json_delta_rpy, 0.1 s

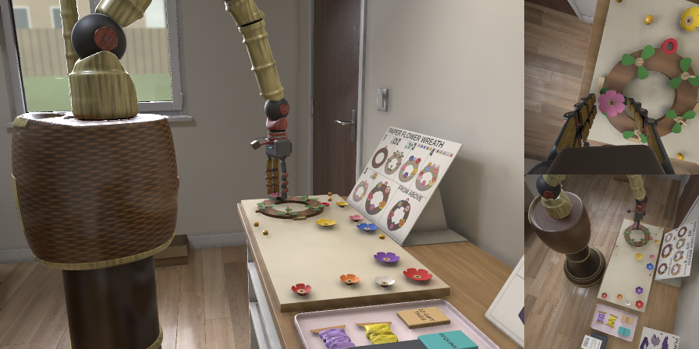R 571 109 60, 0 0 -100, 6 -100 0, 64. Base. Camera -34 -1180 445, 38 90 -22, 92 -39 -2

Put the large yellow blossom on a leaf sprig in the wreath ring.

{"arm": {"position": {"x": 0.1, "y": 0.0, "z": 6.0}}}
